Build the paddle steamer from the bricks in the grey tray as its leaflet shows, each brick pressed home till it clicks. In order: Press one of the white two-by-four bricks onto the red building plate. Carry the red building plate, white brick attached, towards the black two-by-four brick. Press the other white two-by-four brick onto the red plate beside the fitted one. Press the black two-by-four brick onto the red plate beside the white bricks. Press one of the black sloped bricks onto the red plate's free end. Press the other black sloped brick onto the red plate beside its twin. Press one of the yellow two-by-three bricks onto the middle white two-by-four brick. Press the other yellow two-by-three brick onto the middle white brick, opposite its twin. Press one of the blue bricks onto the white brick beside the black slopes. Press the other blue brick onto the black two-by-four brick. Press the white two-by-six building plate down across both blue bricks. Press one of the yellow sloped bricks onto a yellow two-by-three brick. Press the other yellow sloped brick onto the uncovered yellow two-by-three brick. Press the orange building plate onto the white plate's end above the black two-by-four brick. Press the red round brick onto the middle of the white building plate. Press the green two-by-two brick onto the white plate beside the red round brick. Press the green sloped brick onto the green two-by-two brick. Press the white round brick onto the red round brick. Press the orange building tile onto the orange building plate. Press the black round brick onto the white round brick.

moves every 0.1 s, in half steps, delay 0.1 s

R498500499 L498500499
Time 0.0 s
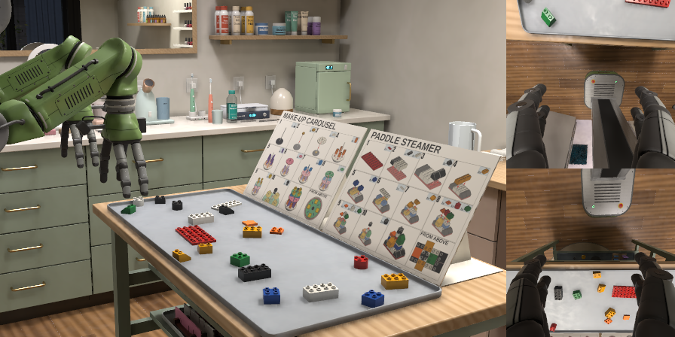C513 R431584573500600500449500586126t518426647i518574647m482574647r482426647e375549528 L390584642500600500551500414126t518574647i518426647m482426647r482574647e323547613

B503500500
B511499499
B521497498
B532496498
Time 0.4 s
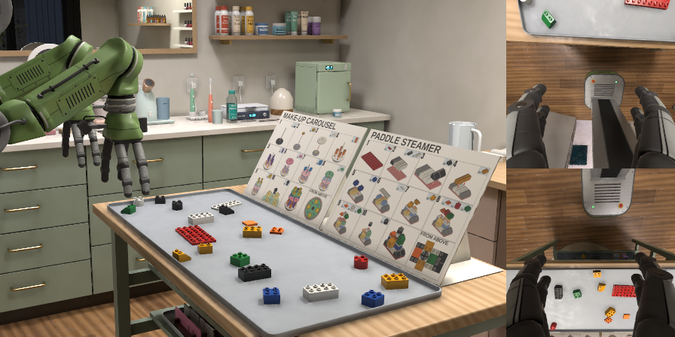C513 R433583574501600500449500586126t518426647i518574647m482574647r482426647e379549530 L392583643501600500550500414126t518574647i518426647m482426647r482574647e327547615

B541495497
B549494496
B554492496
B557492496
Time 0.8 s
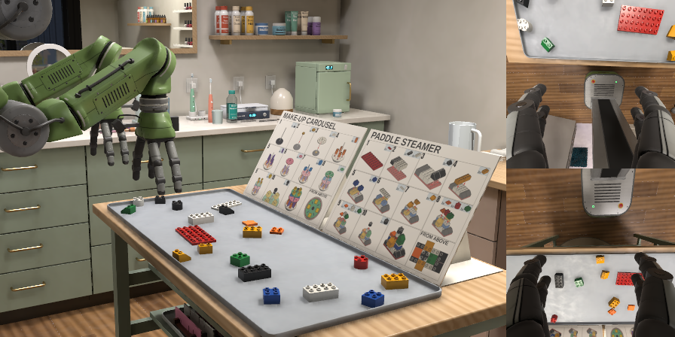C513 R453584582500600500450500587126t518426647i518574647m482574647r482426647e397549537 L413584651500600500549500413126t518574647i518426647m482426647r482574647e346547623

L499498497 B558492496
B557493495
B554493496
R498498499 B549494496
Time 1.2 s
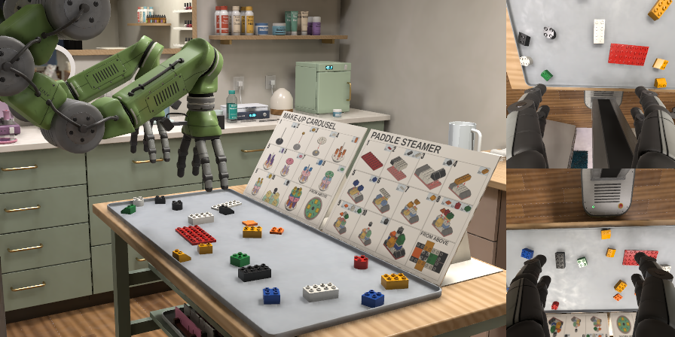C513 R476584589500600500451500587126t518426647i518574647m482574647r482426647e419549546 L437584659500600500548500412126t518574647i518426647m482426647r482574647e370547632

B542495497
B534496497
B524497498
B513498499
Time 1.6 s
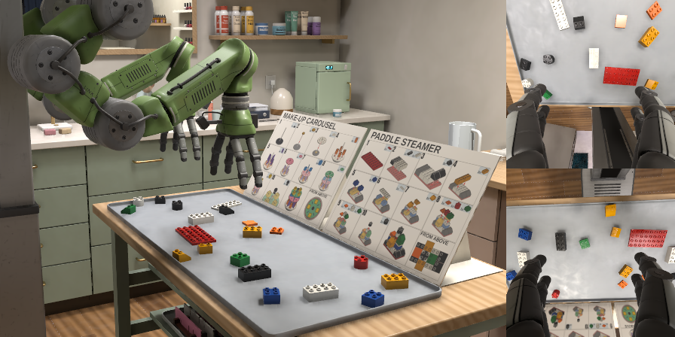C513 R491584595499600500452500588126t518426647i518574647m482574647r482426647e433549551 L452584665499600500548500412126t518574647i518426647m482426647r482574647e384547638

hold
hold
hold
hold
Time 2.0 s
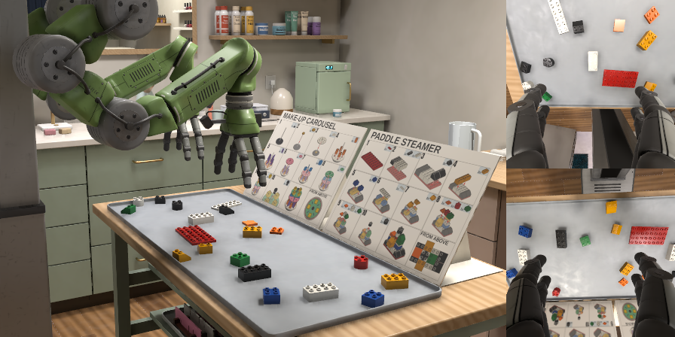C513 R491583594500600500452500588126t518426647i518574647m482574647r482426647e433548551 L452583664500600500548500412126t518574647i518426647m482426647r482574647e385547638

hold
hold
hold
hold
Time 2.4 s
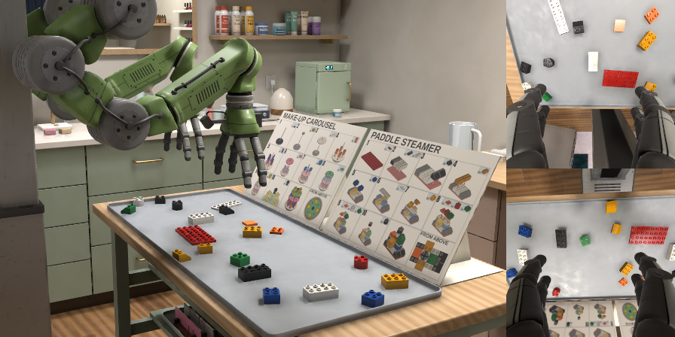C513 R492584595500600500452500588126t518426647i518574647m482574647r482426647e434549552 L453584665500600500548500412126t518574647i518426647m482426647r482574647e385547638

hold
L500514500t500498500i500502500m500502500r500498500
L508532503t500492500i500508500m500508500r500492500
L517556506500498500500t500488500i500512500m500512500r500488500
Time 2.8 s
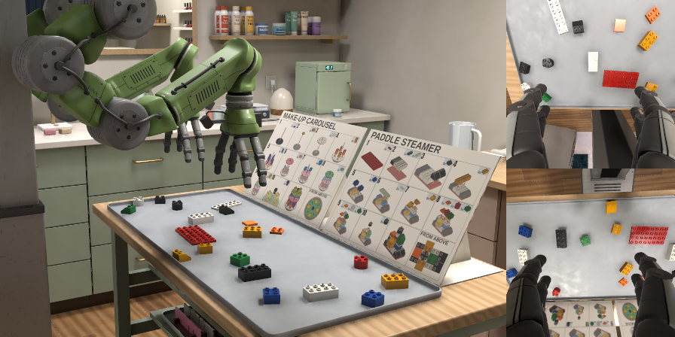C513 R491583594500600500452500588126t518426647i518574647m482574647r482426647e434549551 L453586665500600500548500412126t518573647i518428647m482428647r482572647e385548638

L523576508t500489500i500511500m500511500r500489500e511540504
L526596510500498500500t500492500i500511500m500511500r500489500
L529604509501498498500t500494500i500511500m500511500r500489500
L527594508501496498500t500495500i500511500m500511500r500489500
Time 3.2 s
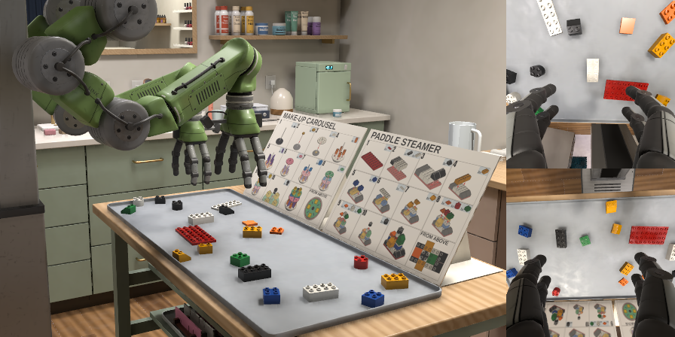C513 R491584595500600500452500588126t518426647i518574647m482574647r482426647e434549551 L459606667499600500549500413098t518558647i518444647m482444647r482556647e389559640

L521578508t500495500i500511500m500511500r500489500
L513556505t500493500i500511500m500511500r500489500
L508536503t500492500i500511500m500511500r500489500
L502516501t500491500i500512500m500512500r500488500
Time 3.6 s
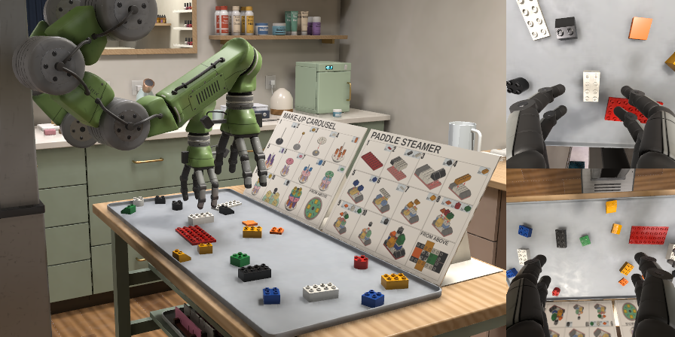C513 R491584595500600500452500588126t518426647i518574647m482574647r482426647e434549551 L463619668499600500550500414076t518550647i518457647m482457647r482543647e392565641

Lt500491500i500512500m500512500r500488500
Lt500491500i500505500m500505500r500495500
Lt500491500i500505500m500505500r500495500
Lt500489500
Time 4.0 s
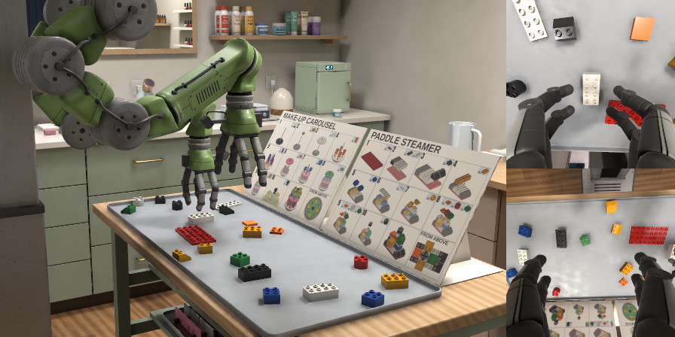C513 R491584594500600500452500588126t518426647i518574647m482574647r482426647e434549552 L463620668500600500550500414055t518538647i518467647m482467647r482533647e391565641

Lt500492499i500515497m500515497r500485497
Lt500498500i500502500m500502500r500498500
Lt500495499i500504499m500504499r500496499
Lt500499500i500495501m500495501r500505501
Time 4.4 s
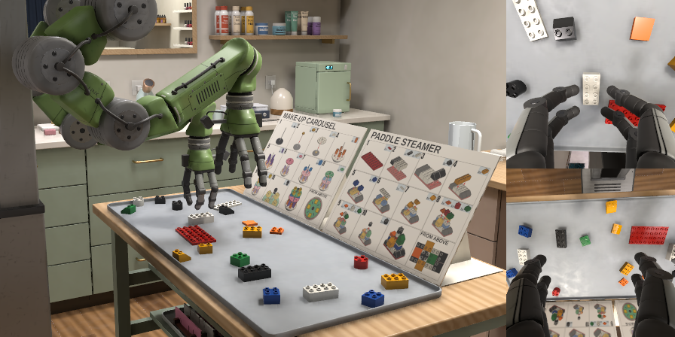C513 R491584595500600500452500588126t518426647i518574647m482574647r482426647e434549552 L463620668500600500550500414041t518531647i518474646m482474646r482526646e391565641

hold
hold
L500506500i500498500m500498500r500502500
L503514499
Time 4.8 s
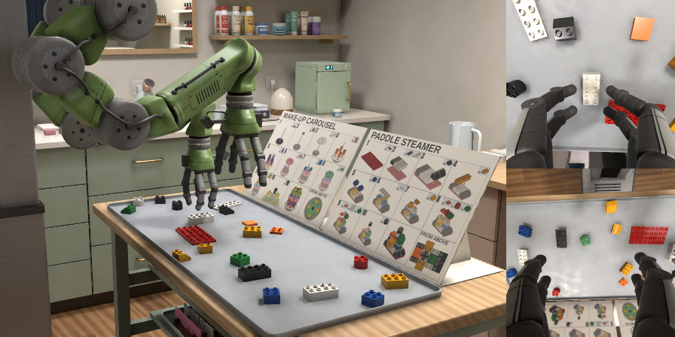C513 R491584595500600500452500588126t518426647i518574647m482574647r482426647e434549552 L463620668500600500550500414043t518530646i518471647m482471647r482529647e391565641

L503522499
L500528500
L498528499
L498522499
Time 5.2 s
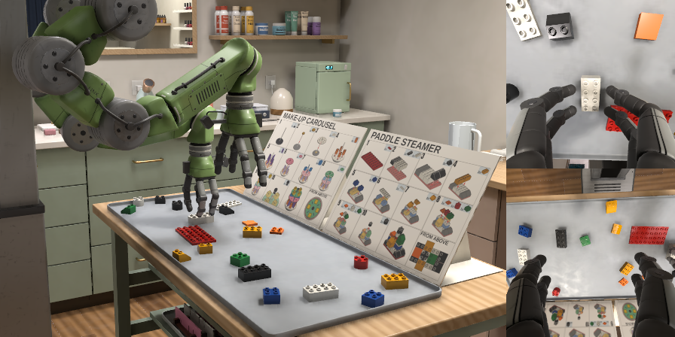C513 R491584595500600500452500588126t518426647i518574647m482574647r482426647e434549552 L463626668499600500550500413044t518530646i518470646m482470646r482530646e392567641

L498514499
L498510499
hold
hold
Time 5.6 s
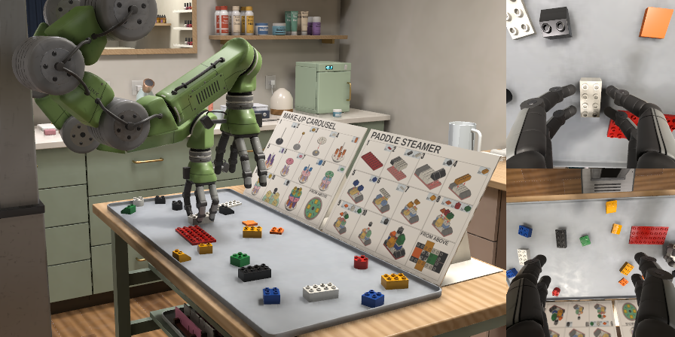C513 R491584595500600500452500588126t518426647i518574647m482574647r482426647e434549552 L463629668499600500550500413044t518530646i518470646m482470646r482530646e392568641

hold
L498500499t500495500i500505500m500505500r500495500
L497502501
Lt500495500i500505500m500505500r500495500
Lt500495500i500505500m500505500r500495500
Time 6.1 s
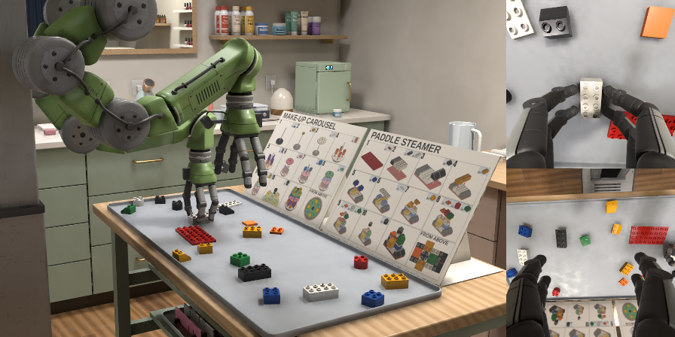C513 R491584595500600500452500588126t518426647i518574647m482574647r482426647e434549552 L463629668500600500550500414035t518525646i518475646m482475646r482525646e391568641

Lt500495500i500505500m500505500r500495500
Lt500495500i500505500m500505500r500495500
Lt500499500i500501500m500501500r500499500
Lt500486495i500520493m500520493r500480493
Lt500473487i500538480m500538480r500463480
Lt500465479i500548468m500548468r500452468
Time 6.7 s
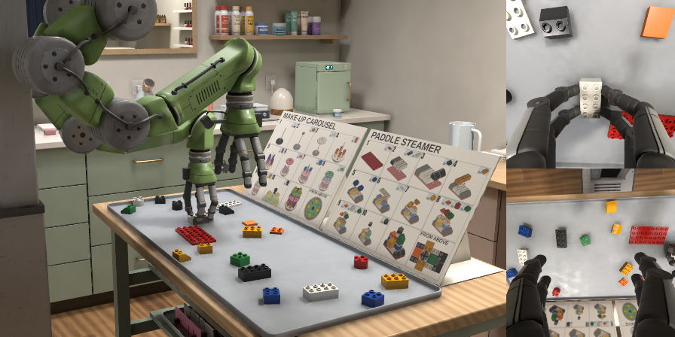C513 R491584595500600500452500588126t518426647i518574647m482574647r482426647e434549552 L463629668500600500550500413026t518520646i518479646m482479646r482521646e391568641

L500494500t500466480i500547469m500547469r500454469
L500486496t500467481r500455470
L496474482t500468482r500455471
L493462461500502500500
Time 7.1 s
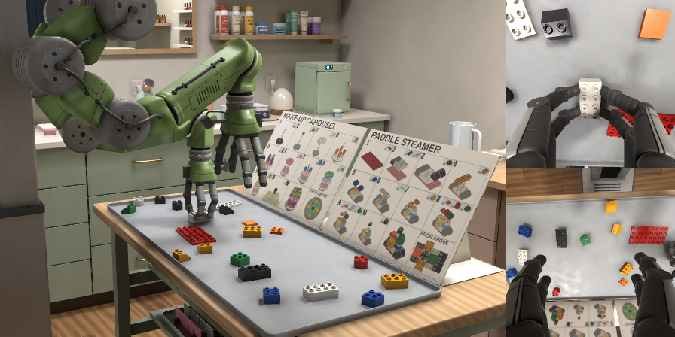C513 R491584595500600500452500588126t518426647i518574647m482574647r482426647e434549552 L463626667500600500550500414024t518519645i518479646m482479646r482520645e391567641

L490454435500506500500
L489458415500508500500
L489488409500508500500
L488522417498508499500
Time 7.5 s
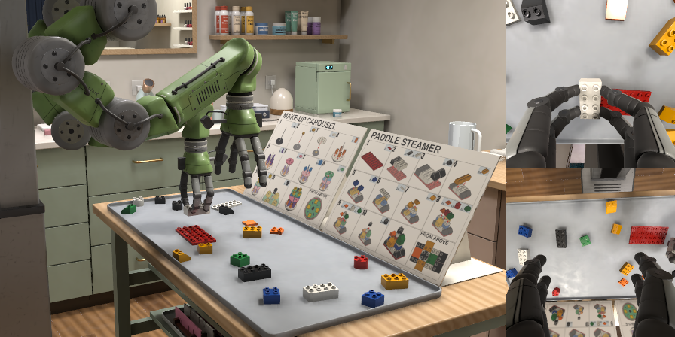C513 R491584594500600500452500588126t518426647i518574647m482574647r482426647e434549552 L461619651500600501546501411024t518519645i518479646m482479646r482520645e386565639

L491530439
L496522460498504499500
L497510480
hold
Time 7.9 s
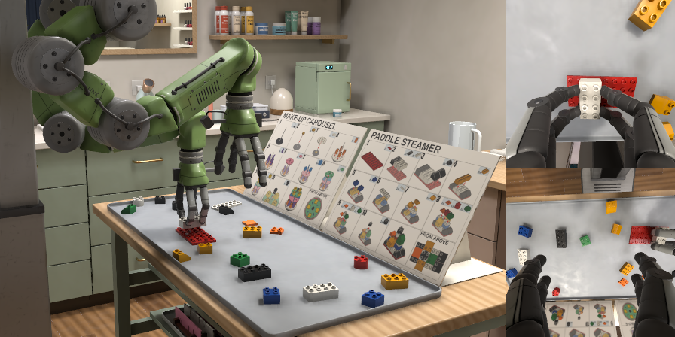C513 R491584594500600500452500588126t518426647i518574647m482574647r482426647e434549552 L460624642500600501543500410024t518519645i518479646m482479646r482520645e383567640

hold
hold
L501502498
L501506498
L499510497
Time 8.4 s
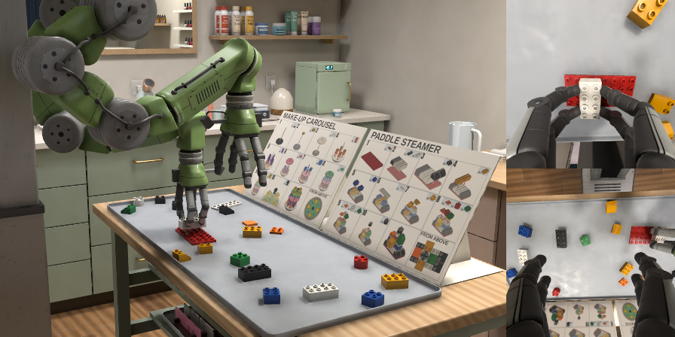C513 R491584594500600500452500588126t518426647i518574647m482574647r482426647e434549552 L460624641500600500543500410024t518519645i518479646m482479646r482520645e383567640

L498514499500502500500
L500512500
L500508500500500500500
L498508499
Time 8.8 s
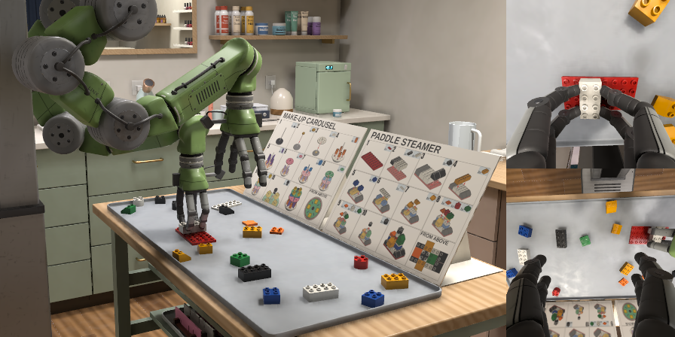C513 R491584594500600500452500588126t518426647i518574647m482574647r482426647e434549552 L460627641500600500542500409024t518519645i518479646m482479646r482520645e383568640

L498512499
L498518499
L498526499
L498528499r500456473
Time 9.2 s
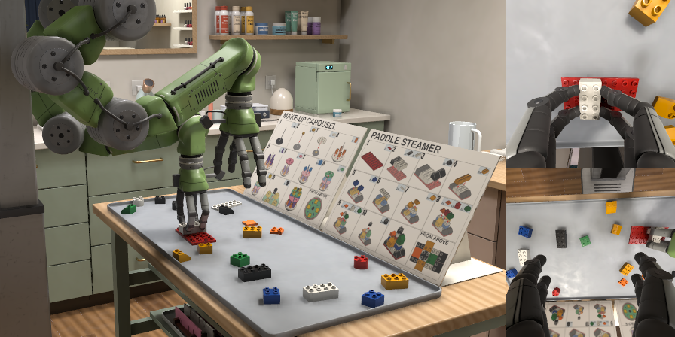C513 R491583594500600500452500588126t518426647i518574647m482574647r482426647e434549552 L460628641501600500542500409024t518519645i518479646m482479646r482520645e383568640

L497528501m500546471r500455472
hold
hold
L497518501
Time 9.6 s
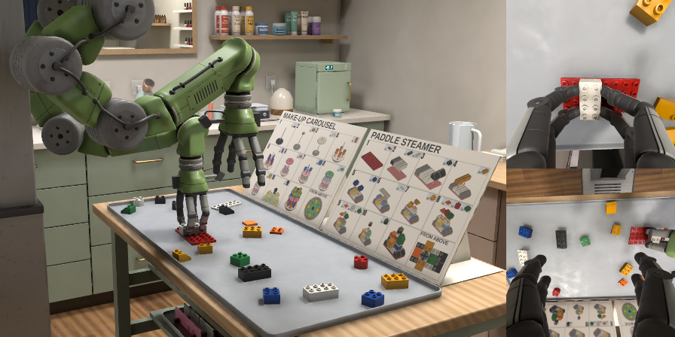C513 R490583594500600500452500588126t518426647i518574647m482574647r482426647e434549552 L460628641501600500542500409024t518519645i518479645m482479645r482520645e383568640

L497508501
L498506499
hold
hold
